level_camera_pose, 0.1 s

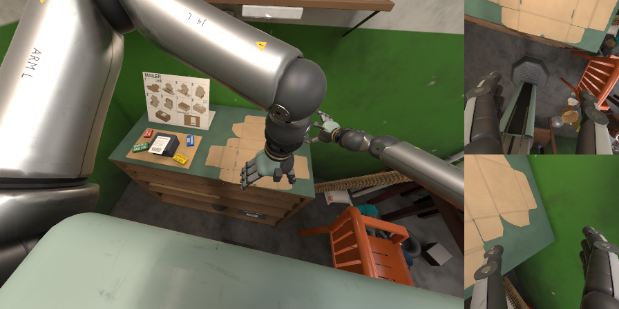R 388 535 543, -16 54 83, 38 -74 55, 126, tips 0 -75 145, 23 74 147, 0 74 147, -23 74 147. L 104 423 208, 3 100 1, 100 -3 -3, 126, tips 0 74 146, 23 -73 147, 0 -73 147, -23 -73 147. Base. Head 11 54. Camera 1532, 0 81 58, 100 0 0
R597634386484554583538426555126t500500500i500500500m500500500r500500500 L526606302503600501600497497126t500500500i500500500m500500500r500500500 B500500500 E500500

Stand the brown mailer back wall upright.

R597635387484554582540427556126 L522610312509600504595490528124t500496501i500502499m500502499r500502499
